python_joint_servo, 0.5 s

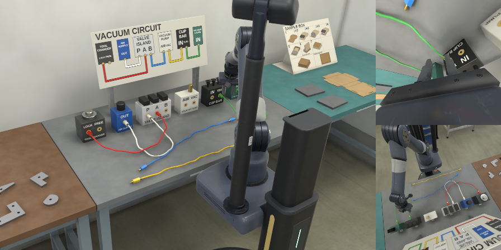R joints 31 45 74 0 39 2, 570 -309 967, 31 -19 -93, 54 84 0, 34. Torso joints 533. Base. Camera -819 902 1867, 70 -49 -52, -56 -83 4
arm.servo_j([0.542, 0.787, 1.297, -0.008, 0.686, 0.029])
arm.gripper.move(0.034)
torso.move(0.533)
base.move(0.000, 0.000, 0.000)

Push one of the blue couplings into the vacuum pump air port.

arm.servo_j([0.459, 0.743, 1.400, -0.342, 0.747, 0.933])
base.move(0.000, 0.000, 0.001)
